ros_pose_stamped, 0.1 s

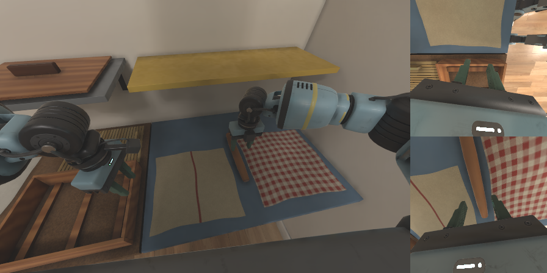R 525 -187 101, 0 -1 -100, 7 -100 1, 56. L 368 186 180, 0 -13 -99, -99 13 -2, 38. Base. Head -6 47. Camera 175 -8 551, 68 -7 -73, -10 -100 0
right_pose: {position: {x: 0.5249, y: -0.1870, z: 0.1014}, orientation: {x: 0.999, y: 0.037, z: 0.001, w: 0.004}}
right_gripper: {position: 0.0556}
left_pose: {position: {x: 0.3675, y: 0.1858, z: 0.1801}, orientation: {x: 0.658, y: -0.750, z: 0.048, w: 0.043}}
left_gripper: {position: 0.0382}
base: {forward: 0.0000, left: 0.0000, turn_left: 0.000}
head: {pan: -0.099, tilt: 0.819}

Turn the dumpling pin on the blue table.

right_pose: {position: {x: 0.5420, y: -0.1857, z: 0.0864}, orientation: {x: 0.999, y: 0.037, z: 0.003, w: 0.004}}
left_pose: {position: {x: 0.3620, y: 0.2126, z: 0.1621}, orientation: {x: 0.712, y: -0.699, z: 0.051, w: 0.046}}
base: {forward: -0.0002, left: 0.0000, turn_left: 0.000}
